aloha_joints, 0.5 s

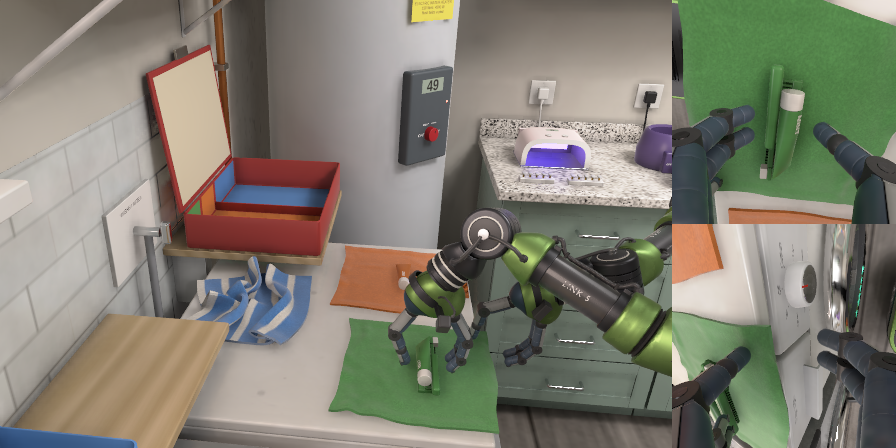R joints -45 -30 115 -70 -46 -100, 387 -92 0, 53 0 -85, -85 1 -53, 62, tips 0 -40 146, 12 39 147, -12 39 147. L joints -30 5 104 -21 -74 -148, 506 21 43, 1 0 -100, 100 5 1, 55, tips 0 37 146, 12 -35 147, -12 -35 147. Torso joints 670. Base. Camera 561 791 628, 11 -90 -42, -99 -13 1
[-0.524, 0.088, 1.811, -0.374, -1.298, -2.578, 0.43, 0.000, 0.037, 0.146, 0.012, -0.035, 0.147, -0.012, -0.035, 0.147, -0.792, -0.528, 2.011, -1.219, -0.808, -1.751, 0.49, 0.000, -0.040, 0.146, 0.012, 0.039, 0.147, -0.012, 0.039, 0.147, 0.670, 0.000, 0.000, 0.000]

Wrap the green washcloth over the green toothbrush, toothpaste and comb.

[-0.502, 0.014, 1.970, -0.373, -1.306, -2.636, 0.50, 0.000, 0.041, 0.146, 0.012, -0.039, 0.147, -0.012, -0.039, 0.147, -0.793, -0.528, 2.012, -1.219, -0.809, -1.751, 0.50, 0.000, -0.041, 0.146, 0.012, 0.039, 0.147, -0.012, 0.039, 0.147, 0.670, 0.000, 0.000, 0.000]
